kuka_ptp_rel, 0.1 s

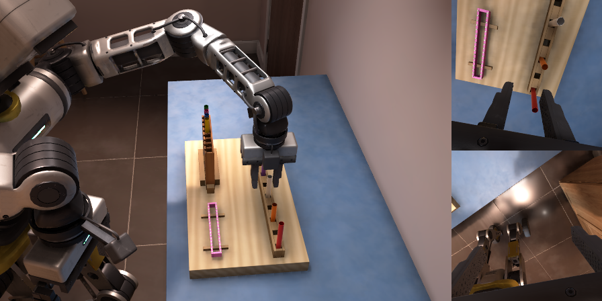R joints -16 135 37 102 -46 93 -146, 373 -279 1200, 0 0 -100, 0 -100 0, 110. L joints 108 26 -112 71 -70 83 -29, 541 159 1017, -1 0 -100, 94 34 -1, 36. Torso joints 423. Base. Camera 646 -572 1754, -19 72 -66, 97 26 0

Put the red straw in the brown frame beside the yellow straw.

L: PTP_REL {A1 -2.42, A2 -4.21, A3 0.19, A4 -6.46, A5 -0.03, A6 -0.18, A7 -1.89}
